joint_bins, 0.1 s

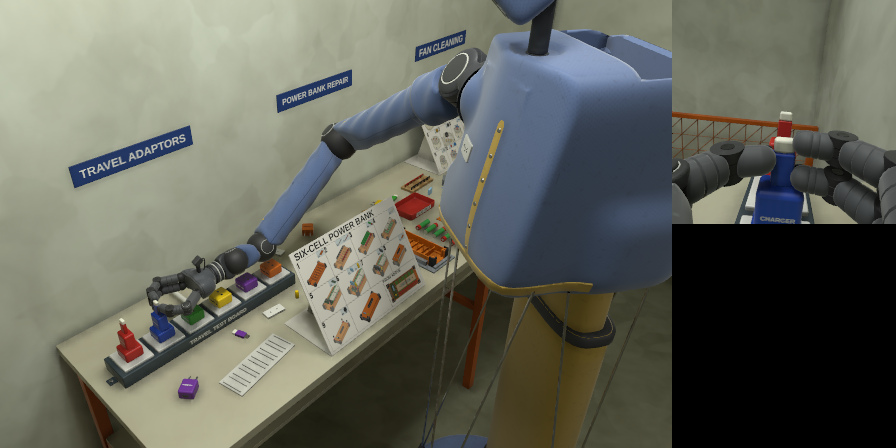R joints 39 50 -77 90 26 7 147, 903 -203 153, 81 59 -1, 59 -80 4, 12, tips 0 -18 158, 15 16 159, -15 16 159. Torso joints 919. Base. Camera 648 1022 1134, -15 -83 -54, -98 19 -1

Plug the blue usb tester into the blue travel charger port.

128 128 128 128 128 128 128 0 128 128 128 128 128 128 128 128 128 128 128 128 128
